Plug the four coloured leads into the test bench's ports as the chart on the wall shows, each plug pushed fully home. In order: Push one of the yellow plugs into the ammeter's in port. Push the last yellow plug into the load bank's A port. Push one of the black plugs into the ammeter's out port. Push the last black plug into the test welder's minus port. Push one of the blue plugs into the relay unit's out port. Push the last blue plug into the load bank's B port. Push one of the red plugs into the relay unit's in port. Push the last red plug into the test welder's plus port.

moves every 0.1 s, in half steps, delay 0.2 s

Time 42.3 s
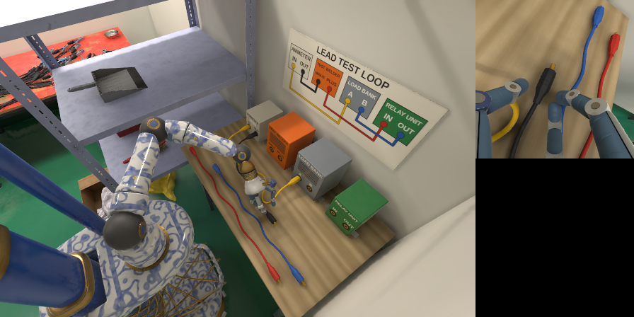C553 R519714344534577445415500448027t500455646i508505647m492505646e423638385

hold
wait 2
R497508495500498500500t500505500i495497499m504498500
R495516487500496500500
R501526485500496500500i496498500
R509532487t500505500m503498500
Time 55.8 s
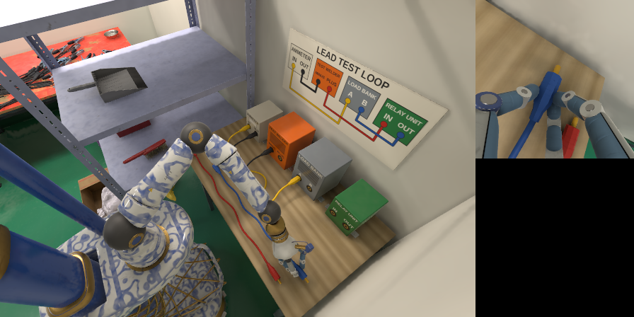C553 R543713288537576446417500444011t500470646i505502647m495502647e464621361

hold
Rt500534482
R502498501500498500500
R514490507500488500500
R524482515500478500500
R529482518500470500500
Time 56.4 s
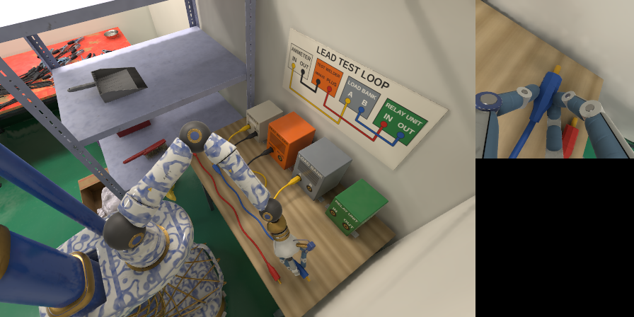C553 R544712288538576447418500442010t500470645i504502647m495502646e464620360

R529486518500464502500
R529488516502462501500
R529488518502462500500
R529490520502464500500
R531492519502464501500
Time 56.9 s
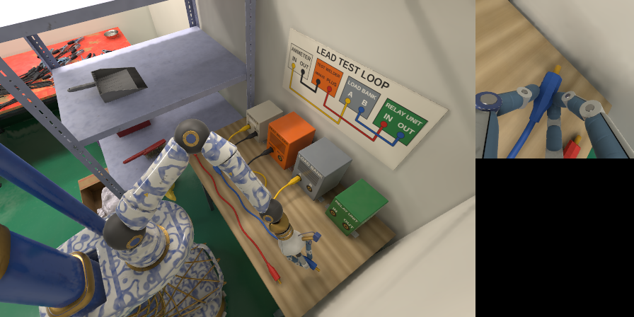C553 R552708293552576460440499420010t500470646i504502647m495502646e466605345

R531494517502462501500
R531496517502462501500
R531498519502462501500
R531500519502462501500
R533500517502462501500
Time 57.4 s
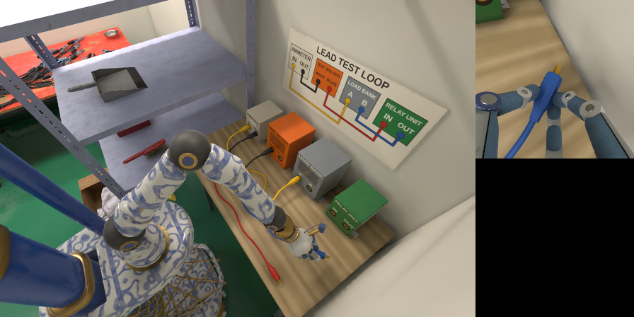C553 R561706298561576480470499405010t500470646i504502647m495502646e471597322

R531502517502462501500
R531502519502462501500
R533504519502462501500
R533506517502462501500
R531506517504462501500
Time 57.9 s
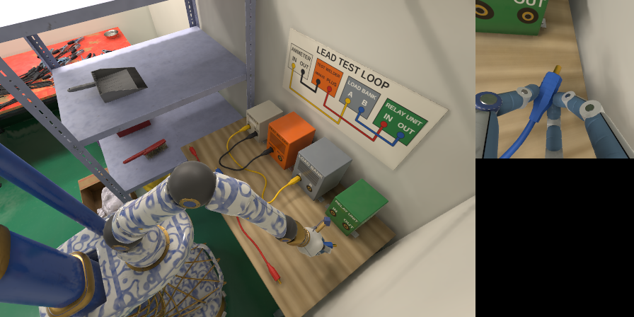C553 R570706304564577502505498400010t500470646i504502647m495502647e475599299

R531508517504464501500
R533510517502464500500
R533512517502462500500e518570415
R533514517502464501500e521580425
R530514513502476501500
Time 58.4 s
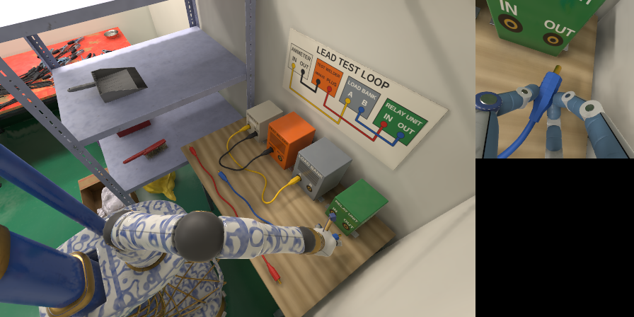C553 R579708310559577523539498408010t500470646i504502647m495502647e480612276

R526514514502486500500
R515510511
hold
hold
hold
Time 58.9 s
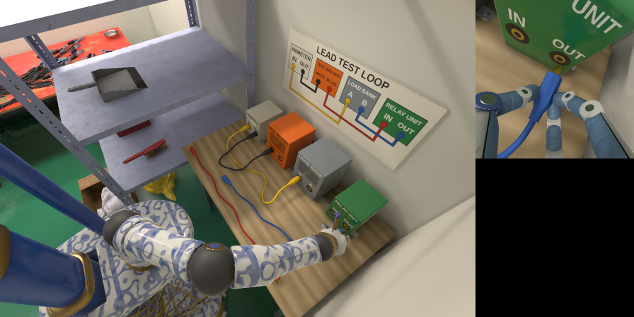C553 R585711313554577533553499415010t500470646i504502647m495502647e484623271

R503500505500498502500
R509500510499496502500
R511500512
R513500509
R514500509
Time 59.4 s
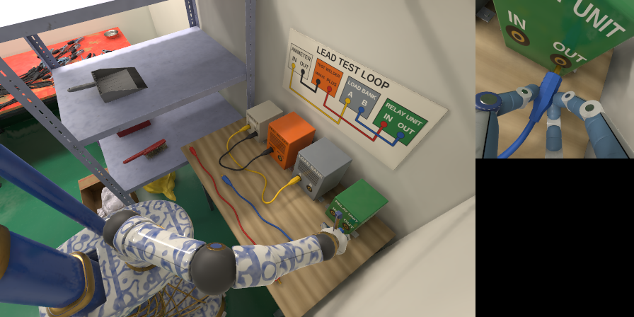C553 R586711314552578534555500416010t500470646i504502647m495502647e485625272

R517500510
R517498512
R520498514
R522500513
R524500515
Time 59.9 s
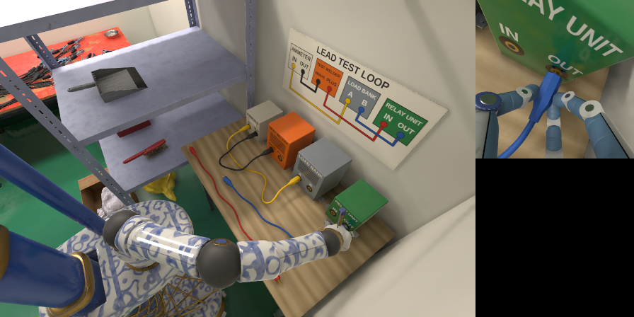C553 R590711317552578534555500416010t500470646i503502646m494501647e487628275

R519498512
R515500511
R505500503t500535481
R495500497
R493500498
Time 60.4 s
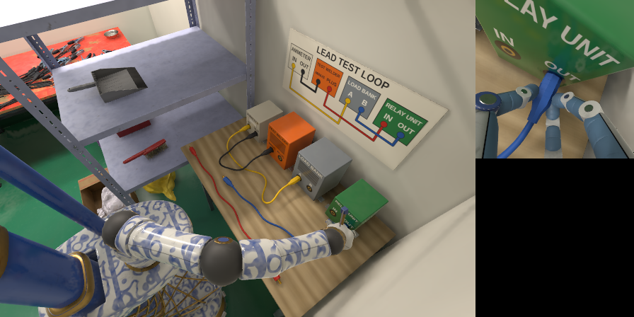C553 R591711317551579534556500417010t500470646i503501646m494501647e488629276

hold
hold
Rt500515494i473485475m529485475
Rt500479500i505503500m497504500
Rt500475499
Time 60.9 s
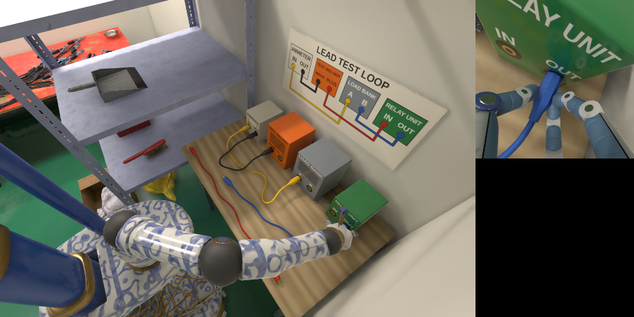C553 R591712317553578534555499416011t500470645i504502647m494501647e487627276

Rt500475498
Rt500491499
Rt500505501
Rt500510502
Rt500508502
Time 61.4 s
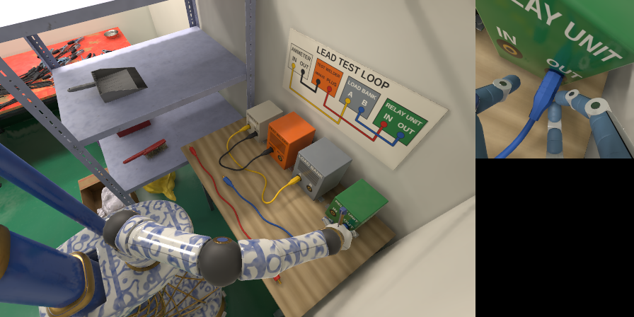C553 R590712317552578534555500416032t500447645i508505646m492505647e487627276

hold
hold
hold
R491476490
R477452481500498500500
R457438484500488500500
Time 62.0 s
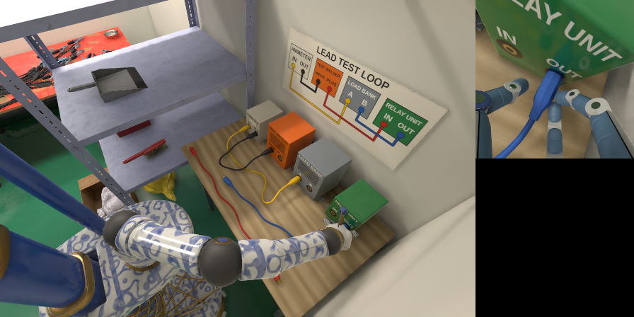C553 R590711317552578534555500416027t500455647i508505646m491505647e486625275

R443440495500476500500
R432458517500468500500
R424478535502462500500e470492452
R423490546502460501500e477504456
R425496549502460501500e484508467
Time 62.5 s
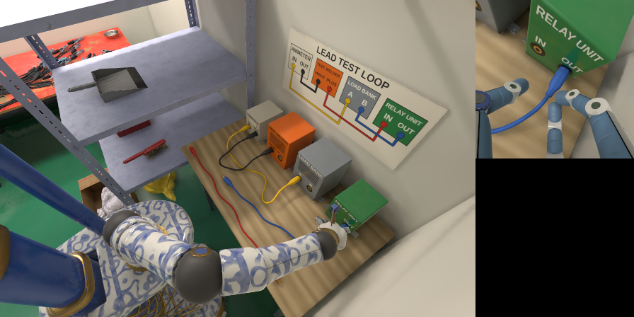C553 R576698317546578543569499428027t500455647i508505646m491505647e476616264

R426502553500460502500e488512474
R426504553500460500500
R426502553502460500500
R427502555502460501500
R427504555500460502500
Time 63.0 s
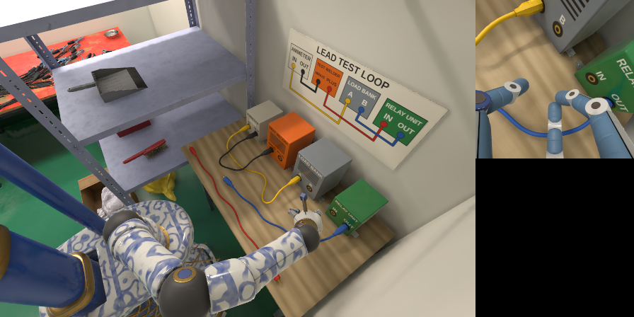C553 R555698331528578556590499457027t500455647i508505646m491505647e472618257

R426504553500460502500
R426504553502462501500
R426504553502462501500e513518501
R429504554500462500500e516518506
R428504552500462500500
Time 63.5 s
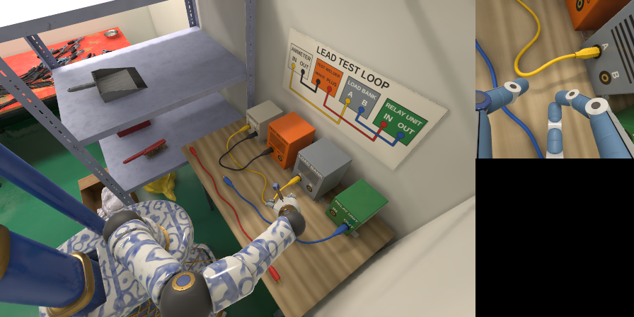C553 R534699347505577563600500492027t500455647i508505646m491505647e474620257

R427504555500460502500
R429506554500460502500
R429508554500462502500
R429512554502462500500
R431518554502462500500e529526536
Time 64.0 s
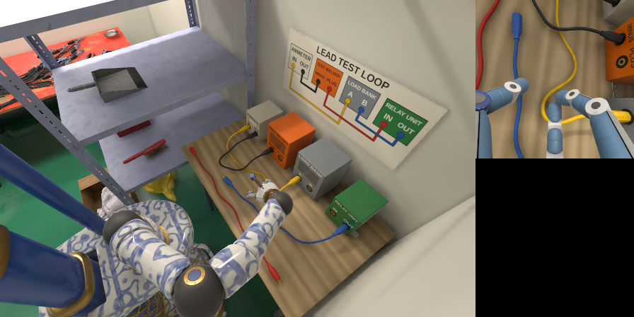C553 R513700362482578560596500529027t500455647i508505646m491505647e480624263

R435524553500464502500e533530543
R441534552500468502500e535534549
R450544547500472500500e530532548
R465542533500484500500e522526538
R480532521500494500500e513520521
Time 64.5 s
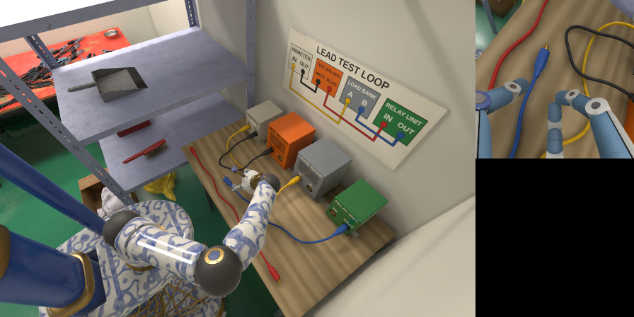C553 R495708376462577552581500559027t500455647i508505646m491505647e488631275

R492518508500498500500
hold
hold
hold
hold
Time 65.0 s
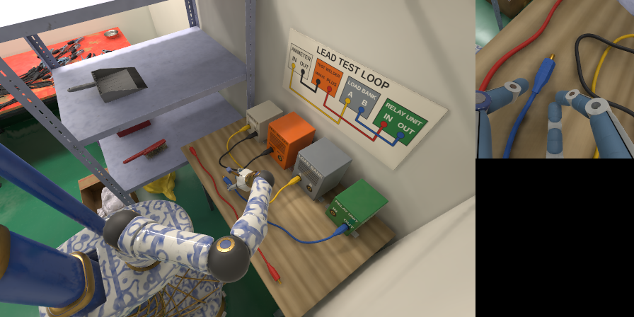C553 R491714380460577549577500563027t500455647i508505646m491505647e490634278

R491510504t500503500i498499500m502498500
R480522511500498500500t500505500i496498500m504497500
R478528518
R478530520t500505500i496498500m504498500
R480526517t500505500
R484520512t500505500
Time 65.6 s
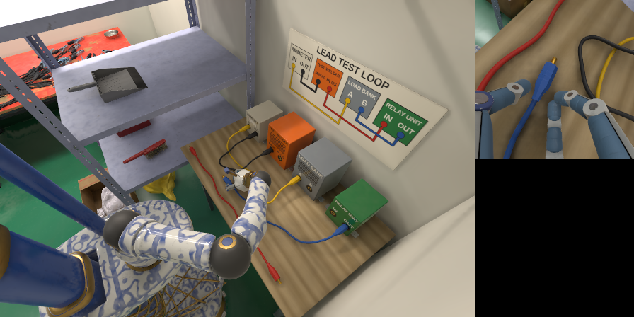C553 R487719383459577549577500564021t500459647i507503647m493503647e492636282

R487514507t500505500
R493508504t500505500
Rt500505500
Rt500501500i496499498m504499498
R500498500t500514495i480489486m520489486
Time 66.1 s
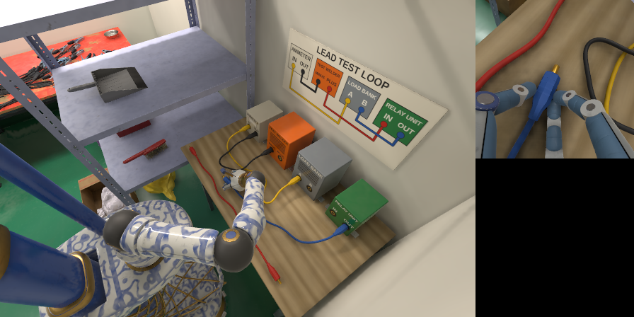C553 R484723385459577549577500564016t500467647i506503648m493503648e493637284

R500494500t500527488i466481469m534481469
R500482500t500536480i459477453m541477453
R504470499t500535481i460478454
R507464496m541478454
R511464493t500534482
